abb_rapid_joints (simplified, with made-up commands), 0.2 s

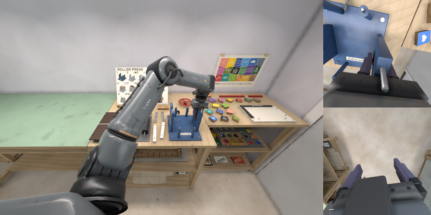R joints -18 139 35 110 -78 45 138, 420 -330 260, 0 0 -100, 0 -100 0, 94. L joints -40 137 -5 69 -46 52 10, 484 635 105, 0 -4 -100, 99 -12 0, 30. Torso joints 559. Base. Head 83 36. Camera 171 87 603, 10 80 -59, 99 -12 0
T_ROB_R: MoveAbsJ [-18.1,138.5,35.1,109.9,-78.4,44.9,137.9], v10, fine, tool0;
T_ROB_R: g_MoveTo 94.0;
T_ROB_L: MoveAbsJ [-40.2,136.7,-4.7,68.8,-46.1,52.1,9.7], v10, fine, tool0;
T_ROB_L: g_MoveTo 30.2;
Set_torso [558.6];
Set_base [0.0,0.0,0.0];
Set_head [83.0,36.5];

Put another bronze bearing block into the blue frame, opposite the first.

T_ROB_L: MoveAbsJ [-40.4,136.7,-4.7,68.7,-46.0,52.3,9.7], v10, fine, tool0;
T_ROB_L: g_MoveTo 34.6;
Set_head [82.9,36.5];
